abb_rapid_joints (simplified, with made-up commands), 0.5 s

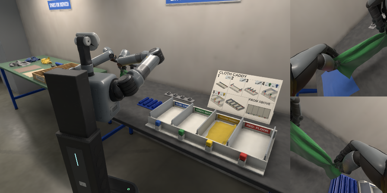R joints 106 44 -93 101 73 -85 108, 625 -26 209, 0 -1 -100, 88 -48 0, 0, tips 15 39 122, 24 50 125, 6 54 123, -13 48 121. L joints 64 49 -41 89 67 -73 16, 700 144 210, 1 0 -100, -87 49 -1, 0, tips 18 -59 118, 26 -72 124, 6 -69 123, -14 -68 121. Torso joints 601. Base. Camera -770 -650 728, 84 33 -43, 35 -94 -4
T_ROB_R: MoveAbsJ [105.7,44.1,-93.3,100.8,73.2,-84.8,108.0], v10, fine, tool0;
T_ROB_R: g_MoveTo 0.0;
T_ROB_R: Set_thumb [14.5,38.9,121.9];
T_ROB_R: Set_index [23.7,50.2,124.8];
T_ROB_R: Set_middle [5.6,54.4,122.8];
T_ROB_R: Set_ring [-12.6,47.8,121.3];
T_ROB_L: MoveAbsJ [63.7,49.2,-41.1,89.1,66.8,-73.2,16.2], v10, fine, tool0;
T_ROB_L: g_MoveTo 0.0;
T_ROB_L: Set_thumb [18.4,-58.9,117.7];
T_ROB_L: Set_index [25.8,-72.0,124.2];
T_ROB_L: Set_middle [5.6,-68.6,123.2];
T_ROB_L: Set_ring [-14.4,-67.8,121.3];
Set_torso [601.0];
Set_base [0.0,0.0,0.0];

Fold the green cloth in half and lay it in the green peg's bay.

T_ROB_R: MoveAbsJ [109.4,39.5,-91.4,102.0,78.6,-91.8,116.8], v150, fine, tool0;
T_ROB_R: Set_thumb [21.0,68.6,107.5];
T_ROB_R: Set_index [21.8,27.7,113.9];
T_ROB_R: Set_middle [5.6,48.1,119.7];
T_ROB_R: Set_ring [-12.8,47.7,121.3];
T_ROB_L: MoveAbsJ [60.9,54.5,-36.6,92.9,73.6,-74.9,9.0], v80, fine, tool0;
T_ROB_L: Set_thumb [21.5,-75.4,106.9];
T_ROB_L: Set_index [24.2,-54.6,119.7];
T_ROB_L: Set_middle [5.6,-62.2,121.0];
T_ROB_L: Set_ring [-14.5,-67.8,121.3];
Set_torso [600.0];
